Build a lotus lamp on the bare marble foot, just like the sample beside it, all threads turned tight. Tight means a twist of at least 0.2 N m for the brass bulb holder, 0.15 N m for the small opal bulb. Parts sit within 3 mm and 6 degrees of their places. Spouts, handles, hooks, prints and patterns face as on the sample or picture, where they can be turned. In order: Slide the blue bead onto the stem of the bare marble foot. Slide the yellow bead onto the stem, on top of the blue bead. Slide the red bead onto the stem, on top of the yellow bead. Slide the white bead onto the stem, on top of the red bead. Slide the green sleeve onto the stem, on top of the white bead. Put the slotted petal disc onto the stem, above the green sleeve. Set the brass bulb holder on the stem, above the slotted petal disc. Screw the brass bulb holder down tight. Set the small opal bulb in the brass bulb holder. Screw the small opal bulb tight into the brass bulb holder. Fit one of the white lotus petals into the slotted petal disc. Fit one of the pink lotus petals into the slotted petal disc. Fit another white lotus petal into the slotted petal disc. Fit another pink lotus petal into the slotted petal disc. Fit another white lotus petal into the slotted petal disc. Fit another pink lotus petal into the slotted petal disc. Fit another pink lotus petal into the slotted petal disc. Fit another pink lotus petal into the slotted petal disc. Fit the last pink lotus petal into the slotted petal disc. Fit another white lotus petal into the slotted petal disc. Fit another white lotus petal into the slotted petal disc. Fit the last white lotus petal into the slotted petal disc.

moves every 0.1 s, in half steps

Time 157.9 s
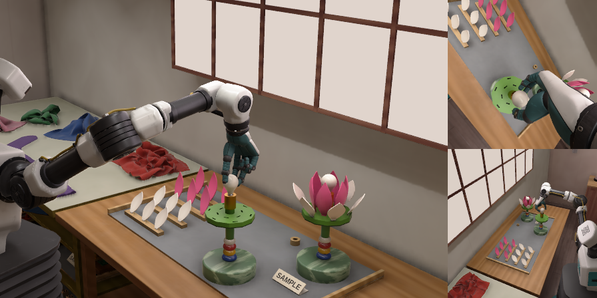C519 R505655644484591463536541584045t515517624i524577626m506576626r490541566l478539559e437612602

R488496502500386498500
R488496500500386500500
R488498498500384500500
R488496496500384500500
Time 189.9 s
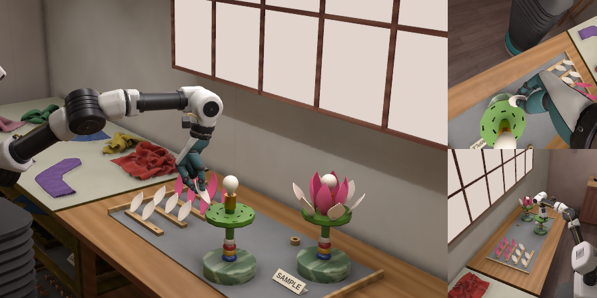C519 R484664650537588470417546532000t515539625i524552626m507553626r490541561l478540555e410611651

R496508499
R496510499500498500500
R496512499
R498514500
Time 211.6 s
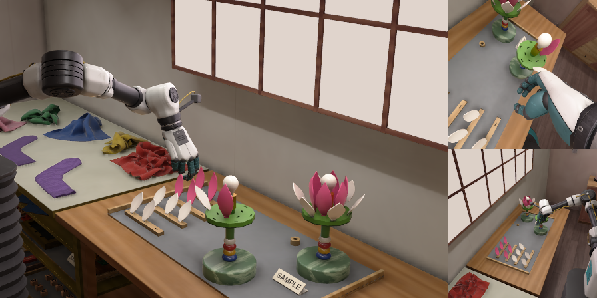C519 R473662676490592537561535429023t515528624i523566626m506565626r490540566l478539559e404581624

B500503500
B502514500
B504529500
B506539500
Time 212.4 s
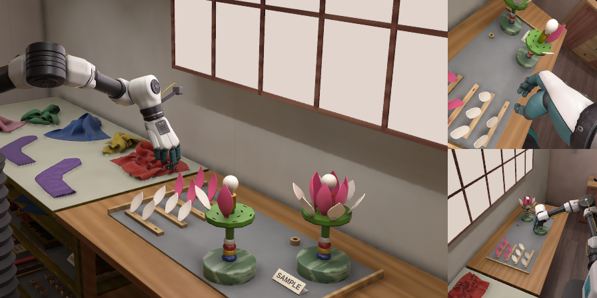C519 R459661692490593536561534428023t515528624i523566626m506565626r490540566l478539559e392581639

hold
hold
hold
R486486514
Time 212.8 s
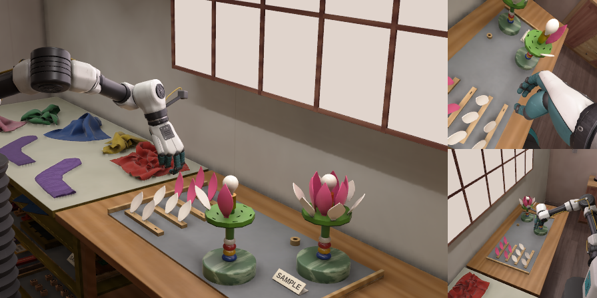C519 R462662689490592537560535429023t515528624i523566626m506565626r490540566l478539559e392581638

hold
hold
hold
hold
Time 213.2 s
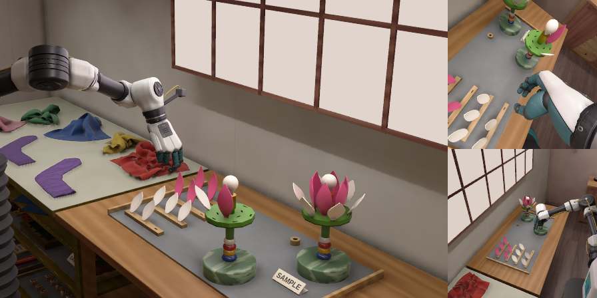C519 R461662690490592537561535429023t515528624i523566626m506565626r490540566l478539559e392580639

hold
hold
hold
R496496499500498500500
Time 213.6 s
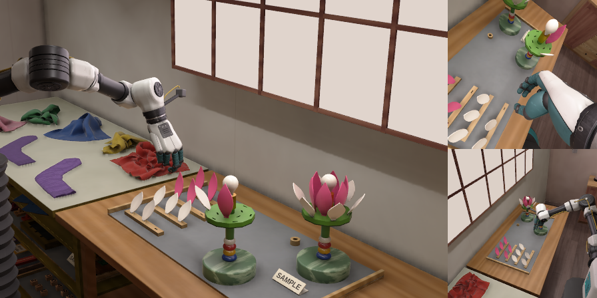C519 R461662690490592537561535429023t515528624i523566626m506565626r490540566l478539559e392580638

R499500496502494500500
R501502492506492501500
R502504490508488501500
R499506492508486501500
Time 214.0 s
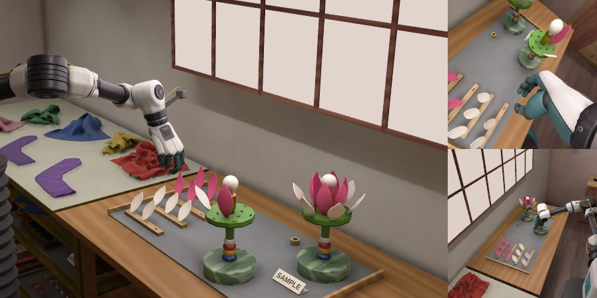C519 R462663689487591540565538434023t515528624i523566626m506565626r490540566l478539559e392585635

R497510493508484499500
R497512495510482500500
R496518499512478500500
R497522504512476498500
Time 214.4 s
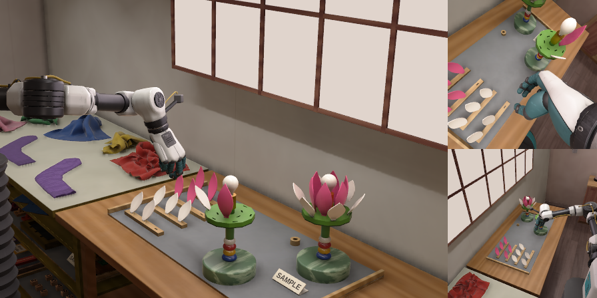C519 R461666688481588544573543446023t515528624i523566626m506565626r490540566l478539559e391597627

R494524511513474496500
R493526519515472496500e492604485
R492528527515470496500e493602495
R490530535515468494500
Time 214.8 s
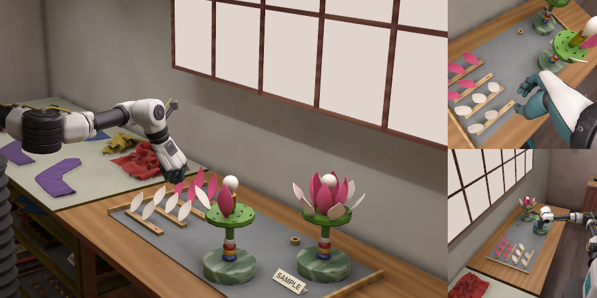C519 R460672692474584548582545465023t515528624i523566626m506565626r490540566l478539559e389616624

R489530545515468492500
R488526553513470492500
R486524561513470492500
R485520567513470492500
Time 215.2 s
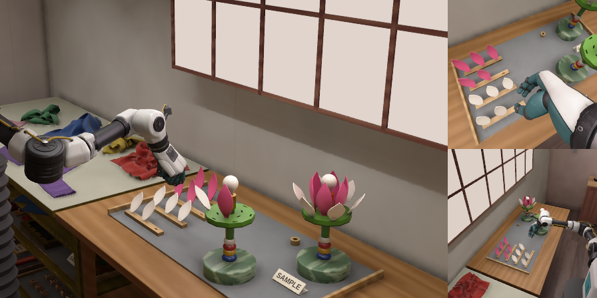C519 R458677703468581549590543488023t515528624i523566626m506565626r490540566l478539559e388636628

R485516569514472490500
R485510567512474490500
R484506562510476489500
R485504558509478491500
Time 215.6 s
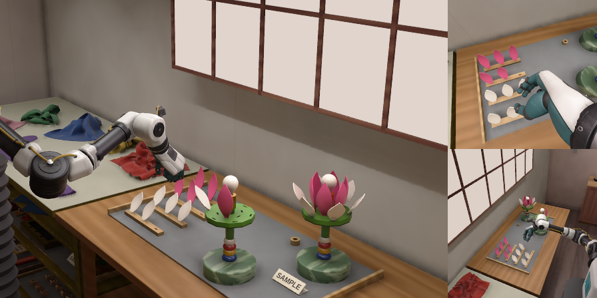C519 R455680715464579549593537508023t515528624i523566626m506565626r490540566l478539559e387650638

R485500554509482491500
R489498545507486493500
R488496535505488495500
R492496523503492496500
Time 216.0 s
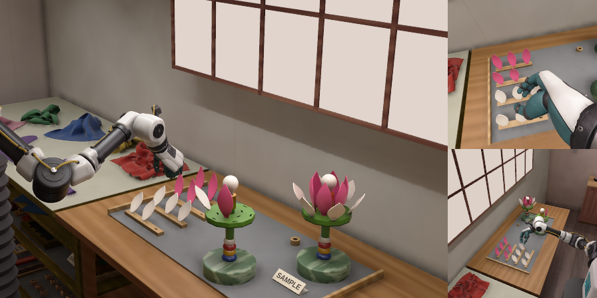C519 R453680723463579549593533518023t515528624i523566626m506565626r490540566l478539559e386657645

R494496511
hold
hold
hold
R498496502
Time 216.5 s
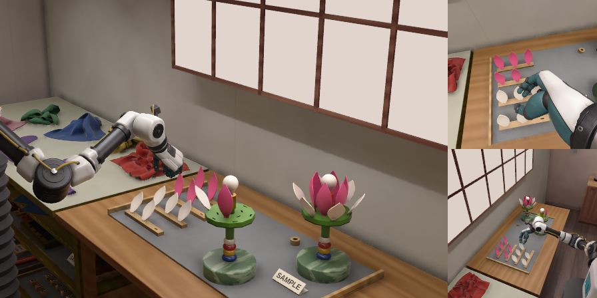C519 R453680724463579549593532519023t515528624i523566626m506565626r490540566l478539559e386658647

R497498504500498500500
R491508509496492501500
R483524516491482505500
R471546528485466508500
